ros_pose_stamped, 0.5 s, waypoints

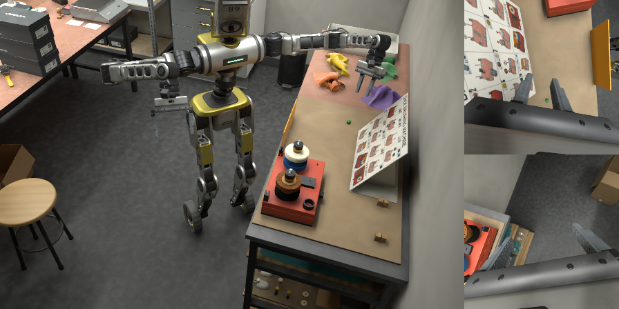R 441 -399 351, 55 -15 -82, -25 -97 0, 110. L 451 433 306, 15 -27 -95, -92 -40 -4, 34. Base. Camera 1480 -720 1232, -65 35 -67, 44 90 3
right_pose: {position: {x: 0.4411, y: -0.3987, z: 0.3508}, orientation: {x: 0.946, y: -0.123, z: 0.298, w: 0.039}}
right_gripper: {position: 0.1100}
left_pose: {position: {x: 0.4511, y: 0.4332, z: 0.3064}, orientation: {x: 0.823, y: -0.545, z: 0.140, w: 0.070}}
left_gripper: {position: 0.0343}
base: {forward: 0.0000, left: 0.0000, turn_left: 0.000}

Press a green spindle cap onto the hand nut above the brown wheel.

right_pose: {position: {x: 0.4413, y: -0.3988, z: 0.3507}, orientation: {x: 0.946, y: -0.123, z: 0.298, w: 0.039}}
left_pose: {position: {x: 0.4239, y: 0.5618, z: 0.2933}, orientation: {x: 0.939, y: -0.273, z: 0.202, w: 0.049}}
left_gripper: {position: 0.0348}
